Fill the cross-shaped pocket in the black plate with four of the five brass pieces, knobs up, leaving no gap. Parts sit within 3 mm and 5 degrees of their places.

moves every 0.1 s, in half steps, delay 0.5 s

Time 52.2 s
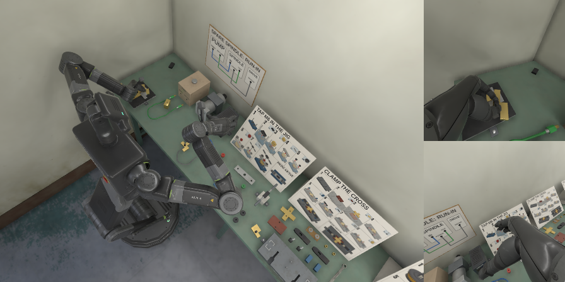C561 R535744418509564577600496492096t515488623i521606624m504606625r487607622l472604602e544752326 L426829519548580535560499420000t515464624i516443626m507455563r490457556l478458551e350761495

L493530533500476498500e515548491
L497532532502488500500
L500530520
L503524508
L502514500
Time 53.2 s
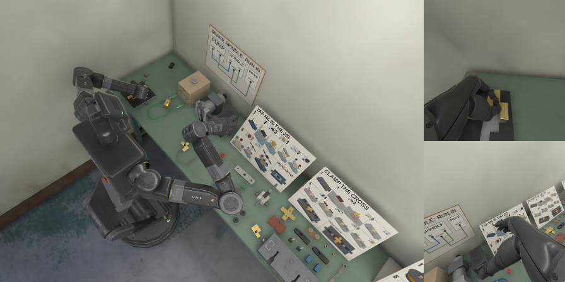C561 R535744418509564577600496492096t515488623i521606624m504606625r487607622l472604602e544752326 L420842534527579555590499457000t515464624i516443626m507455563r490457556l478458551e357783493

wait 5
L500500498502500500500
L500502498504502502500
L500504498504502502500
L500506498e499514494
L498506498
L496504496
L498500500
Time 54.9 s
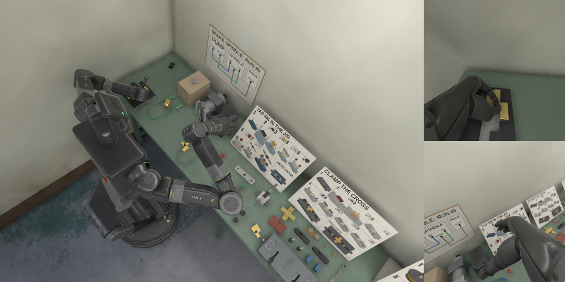C561 R535744418509564577600496492096t515488623i521606624m504606625r487607622l472604602e544752326 L420845534526579556590501456000t515464624i516443626m507455563r490457556l478458551e357786492

L504498496
L504498500
L502498504
L500498504
L498500500
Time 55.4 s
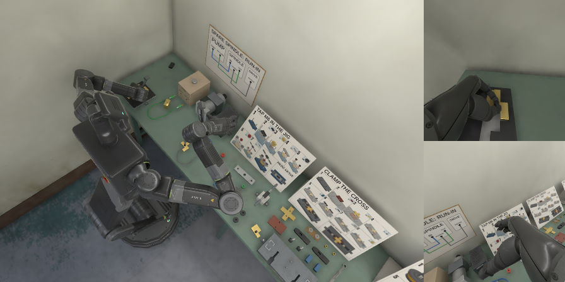C561 R535744418509564577600496492096t515488623i521606624m504606625r487607622l472604602e544752326 L420846533526578556590501456000t515464624i516443626m507455563r490457556l478458551e357786492

hold
L498500498
hold
L500498500
hold
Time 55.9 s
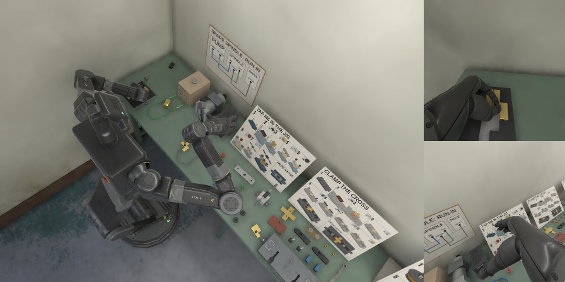C561 R535744418509564577600496492096t515488623i521606624m504606625r487607622l472604602e544752326 L420846534526579556590501456000t515464624i516443626m507455563r490457556l478458551e358786492

hold
Lt501488496i502512495
L500494498t501496499i501504499
L500492498t500501500i500499500
L500492500t500501500i500499500
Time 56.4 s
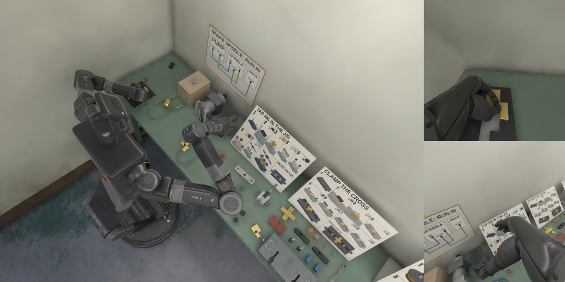C561 R535744418509564577600496492096t515488623i521606624m504606625r487607622l472604602e544752326 L420847534526579556590501456000t515464624i516444626m507455563r490457556l478458551e357787492

L500486500t500502500i499499500
L500476496t500502500i499498500
L507454491t500505500i499494500m500500502r500501501l500501501
L516432485500502500500i499494500m500499504r500502504l500500503
L529410473500506500500m500501507r500501504l500501504
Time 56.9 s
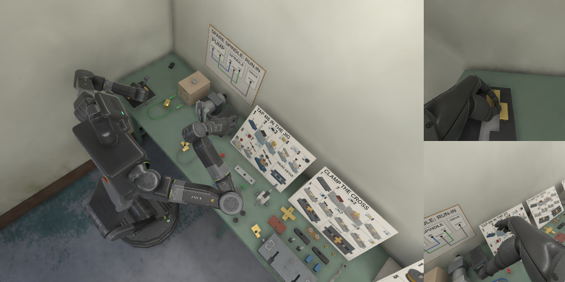C561 R535744418509564577600496492096t515488623i521606624m504606625r487607622l472604602e544752326 L420846534526579556590501456002t515465625i516442626m507455563r490457556l478458551e357786492

L540400462500510500500m499501504r500501507
L540416462500512500500m499503505l501502504
L535438469500512500500m500501504r500501505e521478516
L533448471500512500500r500500502l501501503e525448527
L531450471500512500500m500500502r500500502e529426531
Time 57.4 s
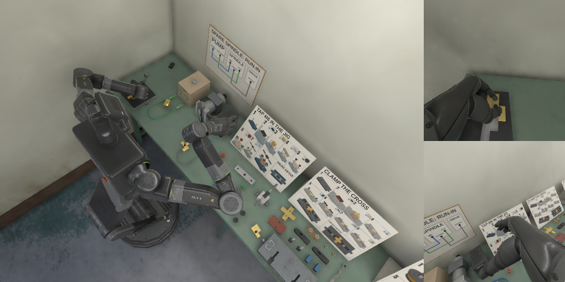C561 R535744418509564577600496492096t515488623i521606624m504606625r487607622l472604602e544752326 L422836532527579556590501455009t515470625i515437626m507455565r490458557l478459552e357784493

L533446467500514500500m500499502r500500501l500500502e531422527
L538440464498516500500e538422522
L542436460498518500500e538426518
L551424453500522500500
Re502500500 L558412445500526500500e549424509
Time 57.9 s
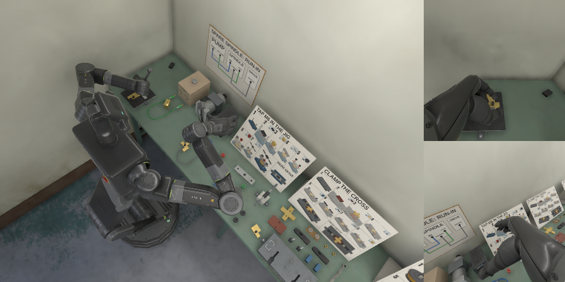C561 R535744418509564577600496492096t515488623i521606624m504606625r487607622l472604602e544752326 L432815523533578553584501446010t515471625i515435626m507457572r490460565l479461558e362777497

L551418451498526500500e540430504
L538432464498522500500e524450498
L524448476500518500500
L514460485500512500500
L507476495500506500500
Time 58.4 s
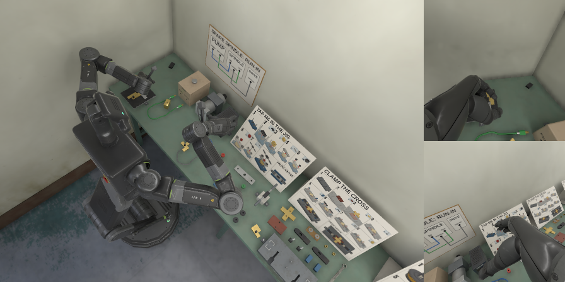C561 R535744418509564577600496492096t515488623i521606624m504606625r487607622l472604602e544752326 L442801514540579547576501435011t515472625i515435626m507456574r490460566l478461560e373757503

L502490498
hold
hold
B499499498
B497495490
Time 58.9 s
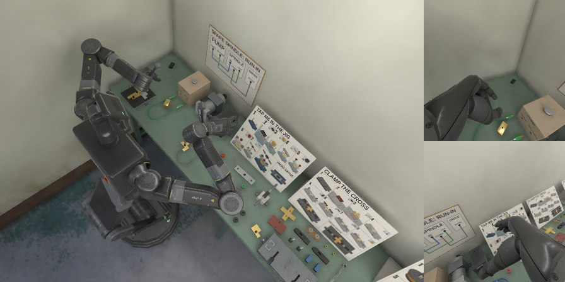C561 R535744418509564577600496492096t515488623i521606624m504606625r487607622l472604602e544753326 L453782503548579538561501421011t515472625i515435626m507456574r490460566l478461560e379745503

B493489477
B488483464
B484477453
B481472444
B478469436
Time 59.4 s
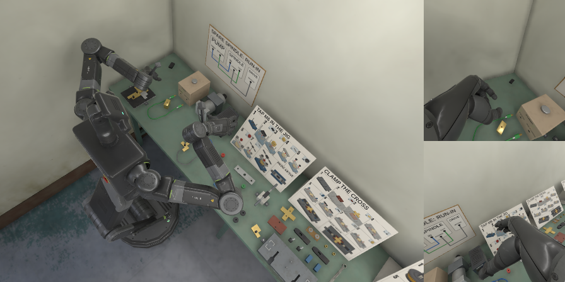C561 R535744417509564576600496491096t515488623i521606624m504606625r487607622l472604602e544753326 L454781503549579537560501420011t515472625i515435626m507456574r490460566l478461560e380744503

B476467431
B475466427
B474464424
B474465425
B476467430
